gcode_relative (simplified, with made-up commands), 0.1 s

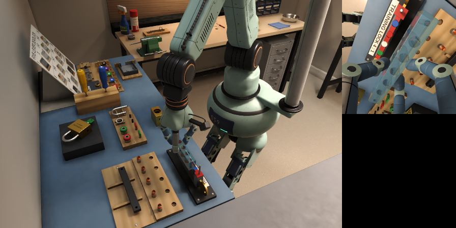R 414 130 146, -2 1 -100, 97 -25 -2, 26, tips 0 -24 146, 17 10 145, -16 10 146. Base. Camera 757 540 684, -48 -62 -62, -79 62 -1

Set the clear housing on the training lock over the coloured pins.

G91 G1 X-8.6 Y1.7 Z0.4 A0.0 B0.0 C0.0 S11.1
